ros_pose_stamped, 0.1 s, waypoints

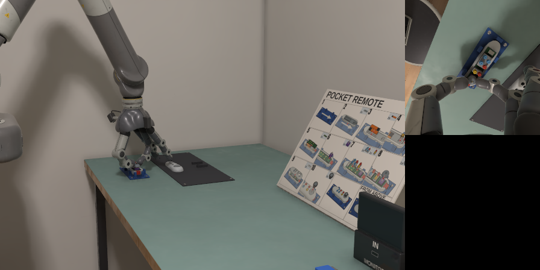R 495 143 34, 3 2 -100, 89 45 4, 13, tips 0 -20 158, 30 113 166, 0 17 160, -30 114 166. Camera 79 -1279 404, 40 90 -19, 91 -41 -1
pose: {position: {x: 0.4952, y: 0.1429, z: 0.0336}, orientation: {x: 0.522, y: 0.853, z: 0.018, w: 0.008}}
gripper: {position: 0.0133}
thumb: {thumb_x: 0.0000, thumb_y: -0.0200, thumb_z: 0.1576}
index: {index_x: 0.0303, index_y: 0.1131, index_z: 0.1658}
middle: {middle_x: 0.0000, middle_y: 0.0166, middle_z: 0.1602}
ring: {ring_x: -0.0303, ring_y: 0.1140, ring_z: 0.1657}

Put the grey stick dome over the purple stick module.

pose: {position: {x: 0.4949, y: 0.1429, z: 0.0315}, orientation: {x: 0.517, y: 0.856, z: 0.021, w: 0.009}}
gripper: {position: 0.0105}
thumb: {thumb_x: 0.0000, thumb_y: -0.0185, thumb_z: 0.1569}
index: {index_x: 0.0303, index_y: 0.1130, index_z: 0.1659}
middle: {middle_x: 0.0000, middle_y: 0.0147, middle_z: 0.1585}
ring: {ring_x: -0.0303, ring_y: 0.1143, ring_z: 0.1655}
